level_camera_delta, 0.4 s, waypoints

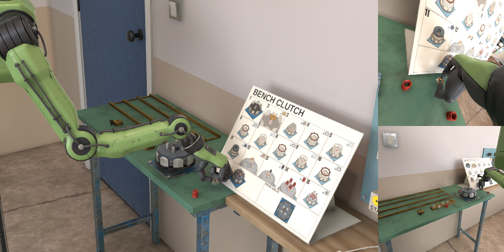R 87 825 1469, 3 100 0, 99 -3 -11, 7, tips 18 31 107, 18 62 108, 6 44 63, -10 43 56. Base. Camera 844, 0 40 92, 100 -1 0

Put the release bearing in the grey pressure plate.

R500460500501500500493t500506498i501493497m500500500r500500500 B500500500
